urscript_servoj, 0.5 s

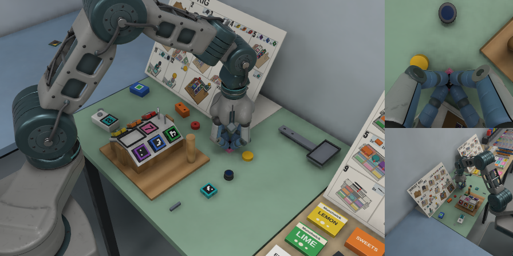R joints -38 59 32 97 0 51 -107, 581 -43 27, 1 0 -100, 6 100 0, 11, tips 0 -14 156, 15 0 156, 0 16 156, -15 0 156. Torso joints 575. Base. Camera 16 -527 747, 49 55 -67, 74 -67 -1
servoj([-0.6677, 1.0268, 0.5587, 1.6887, -0.0028, 0.8874, -1.8642])
rq_move(237)
set_thumb([0.000, -0.014, 0.156])
set_index([0.015, 0.000, 0.156])
set_middle([0.000, 0.016, 0.156])
set_ring([-0.015, 0.000, 0.156])
set_torso([0.575])
set_base([0.000, 0.000, 0.0000])

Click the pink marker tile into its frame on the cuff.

servoj([-0.6799, 1.0367, 0.3943, 1.6710, -0.0060, 1.0744, -1.5743])
rq_move(255)
set_thumb([0.000, -0.009, 0.154])
set_index([0.006, 0.000, 0.152])
set_middle([0.000, 0.007, 0.152])
set_ring([-0.006, 0.000, 0.152])
set_base([0.000, 0.000, 0.0005])
